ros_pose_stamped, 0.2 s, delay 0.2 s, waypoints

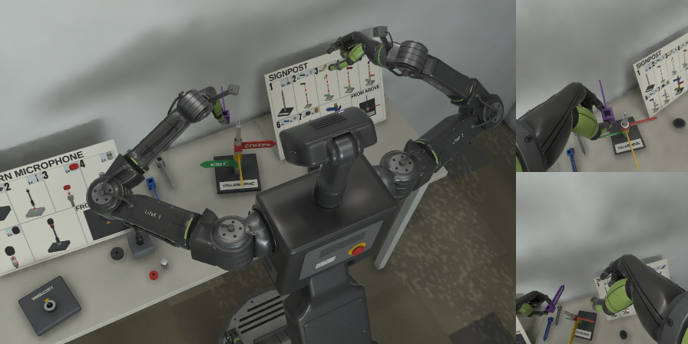R 382 -222 498, 33 70 -64, 90 -43 0, 26, tips 15 18 124, 15 76 126, 6 43 74, -10 40 66, -21 39 60. L 460 57 319, -10 -38 -92, -98 20 2, 10, tips 15 -28 124, 15 -61 125, 7 -45 63, -10 -42 56, -22 -42 51. Base. Camera -491 480 1590, 48 -28 -83, -44 -90 5
right_pose: {position: {x: 0.3816, y: -0.2220, z: 0.4984}, orientation: {x: -0.764, y: -0.484, z: -0.359, w: 0.229}}
right_gripper: {position: 0.0262}
right_thumb: {thumb_x: 0.0151, thumb_y: 0.0180, thumb_z: 0.1243}
right_index: {index_x: 0.0150, index_y: 0.0755, index_z: 0.1257}
right_middle: {middle_x: 0.0059, middle_y: 0.0431, middle_z: 0.0741}
right_ring: {ring_x: -0.0097, ring_y: 0.0400, ring_z: 0.0658}
right_little: {little_x: -0.0214, little_y: 0.0393, little_z: 0.0596}
left_pose: {position: {x: 0.4598, y: 0.0574, z: 0.3193}, orientation: {x: 0.619, y: -0.759, z: 0.120, w: 0.162}}
left_gripper: {position: 0.0101}
left_thumb: {thumb_x: 0.0151, thumb_y: -0.0280, thumb_z: 0.1240}
left_index: {index_x: 0.0154, index_y: -0.0614, index_z: 0.1252}
left_middle: {middle_x: 0.0066, middle_y: -0.0448, middle_z: 0.0629}
left_ring: {ring_x: -0.0105, ring_y: -0.0424, ring_z: 0.0559}
left_little: {little_x: -0.0219, little_y: -0.0415, little_z: 0.0511}
base: {forward: 0.0000, left: 0.0000, turn_left: 0.000}

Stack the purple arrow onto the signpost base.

right_pose: {position: {x: 0.3818, y: -0.2224, z: 0.4982}, orientation: {x: -0.761, y: -0.490, z: -0.357, w: 0.231}}
right_gripper: {position: 0.0269}
right_thumb: {thumb_x: 0.0152, thumb_y: 0.0177, thumb_z: 0.1243}
right_index: {index_x: 0.0149, index_y: 0.0759, index_z: 0.1257}
right_middle: {middle_x: 0.0058, middle_y: 0.0433, middle_z: 0.0741}
right_ring: {ring_x: -0.0097, ring_y: 0.0399, ring_z: 0.0658}
right_little: {little_x: -0.0212, little_y: 0.0394, little_z: 0.0597}
left_pose: {position: {x: 0.4556, y: 0.0357, z: 0.3174}, orientation: {x: 0.619, y: -0.759, z: 0.120, w: 0.161}}
left_gripper: {position: 0.0000}
left_thumb: {thumb_x: 0.0163, thumb_y: -0.0475, thumb_z: 0.1178}
left_index: {index_x: 0.0185, index_y: -0.0430, index_z: 0.1183}
left_middle: {middle_x: 0.0066, middle_y: -0.0443, middle_z: 0.0632}
left_ring: {ring_x: -0.0107, ring_y: -0.0427, ring_z: 0.0556}
left_little: {little_x: -0.0212, little_y: -0.0407, little_z: 0.0513}
base: {forward: 0.0000, left: -0.0002, turn_left: 0.000}
